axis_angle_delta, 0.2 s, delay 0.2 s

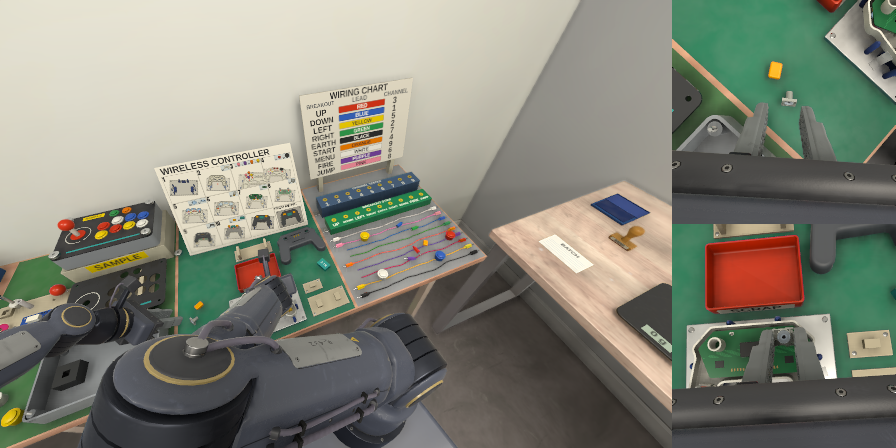R 414 -108 881, 57 -15 -81, -25 -97 1, 19. L 490 143 880, 20 -46 -86, -92 -40 1, 30. Base. Camera 35 -45 1528, 53 -40 -75, -60 -80 0

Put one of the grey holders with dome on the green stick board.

right position: 0.0 -0.3 -0.3; rotation: 0.45 0.89 0.04 0.5; gripper: 1.3
left position: 0.0 0.0 0.0
base: 0.0 0.0 0.0
